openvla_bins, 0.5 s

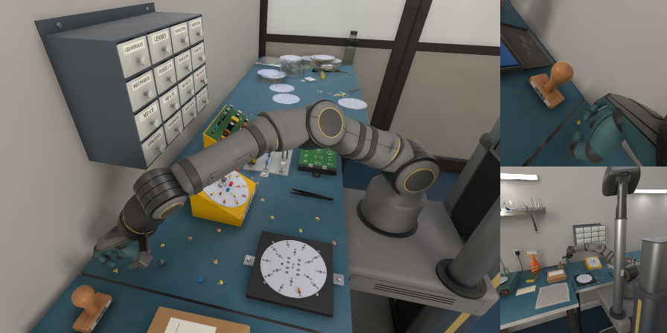R -245 194 527, 0 81 58, -99 -7 9, 12, tips 14 22 90, 14 57 91, 5 36 62. Base. Camera 488, 1 -82 -58

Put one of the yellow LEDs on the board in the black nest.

120 131 135 128 126 126 39 128 128 128 128 128 128 128 128 128 128 128 128
